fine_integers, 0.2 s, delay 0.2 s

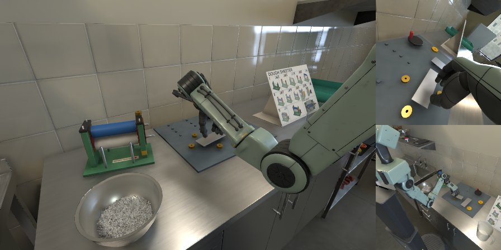R 546 -207 83, 4 -5 -100, -21 -98 4, 37, tips 19 28 149, 27 85 150, 5 84 150, -16 85 146. Base. Camera 209 378 448, 55 -71 -45, -79 -61 -2
54609,-20667,8328,30807,-3272,769,3739,1943,2781,14855,2680,8464,14977,480,8395,14972,-1619,8549,14559,0,0,0

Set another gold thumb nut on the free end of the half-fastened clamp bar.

50774,-21816,5917,31163,-3754,6,3735,1957,2775,14852,2678,8469,14975,475,8455,14979,-1617,8567,14564,-3,0,1
